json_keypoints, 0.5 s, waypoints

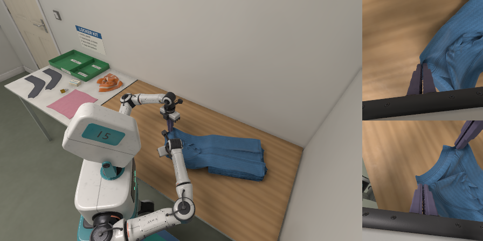R 305 236 118, -17 48 -86, 95 31 -1, 3. L 351 421 121, 0 0 -100, 67 -75 0, 4. Base. Camera 286 -515 1129, 10 70 -70, 99 -13 2
{"right": {"points": [325.1, 177.9, 221.1, 293.8, 232.3, 118.2, 315.8, 239.4, 117.8]}, "left": {"points": [350.8, 421.1, 240.9, 358.9, 412.3, 120.9, 343.0, 430.1, 120.9]}, "base": [0.0, 0.0, 0.000]}

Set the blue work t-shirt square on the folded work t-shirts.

{"right": {"points": [406.4, 156.8, 311.1, 397.3, 210.0, 203.4, 417.0, 204.5, 201.0]}, "left": {"points": [455.7, 392.8, 324.3, 466.2, 390.5, 204.4, 445.7, 395.6, 204.3]}, "base": [0.1, 0.0, 0.000]}
